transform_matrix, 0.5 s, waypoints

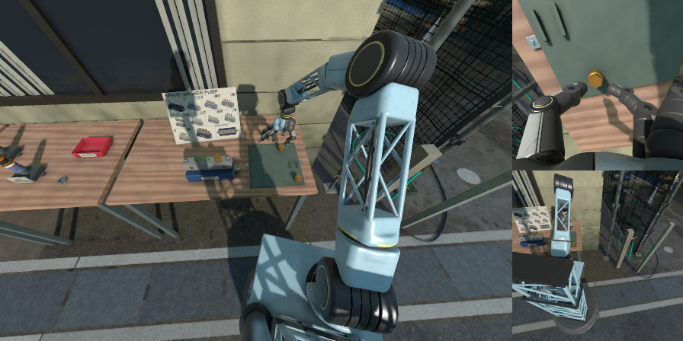R 746 241 900, -1 0 -100, -1 100 0, 36, tips 0 -30 176, 30 124 157, 0 29 178, -30 125 157. Base. Camera 11 220 1626, 56 13 -82, 23 -97 0
matrix: -1.000 -0.005 -0.014 0.746 -0.005 1.000 0.005 0.241 0.014 0.005 -1.000 0.900; gripper: 0.036; thumb: 0.000 -0.030 0.176; index: 0.030 0.124 0.157; middle: 0.000 0.029 0.178; ring: -0.030 0.125 0.157
base: 0.000 0.000 0.000

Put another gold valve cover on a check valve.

matrix: -1.000 -0.008 -0.010 0.748 -0.008 1.000 0.003 0.238 0.010 0.003 -1.000 0.893; thumb: 0.000 -0.030 0.175; index: 0.030 0.125 0.157; middle: 0.000 0.028 0.178; ring: -0.030 0.124 0.158
